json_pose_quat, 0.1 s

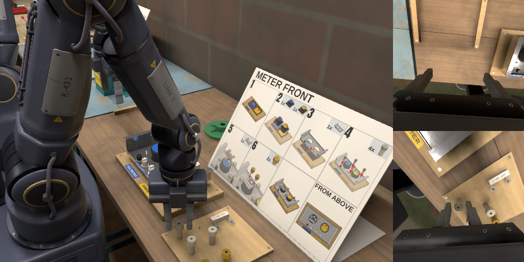R 285 -263 52, 0 0 -100, 88 -48 0, 31. L 335 237 151, 1 0 -100, 1 -100 0, 110. Base. Camera 15 -777 595, 45 74 -49, 85 -52 0
{"right": {"position": [0.285, -0.263, 0.052], "rotation": [0.001, -0.861, -0.509, 0.001], "gripper": 0.031}, "left": {"position": [0.335, 0.237, 0.151], "rotation": [0.001, -1.000, -0.004, -0.003], "gripper": 0.110}, "base": [0.000, 0.000, 0.000]}

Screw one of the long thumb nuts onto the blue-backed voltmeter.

{"right": {"position": [0.286, -0.263, 0.052], "rotation": [0.000, -0.861, -0.509, 0.000], "gripper": 0.000}, "base": [0.000, 0.000, -0.001]}
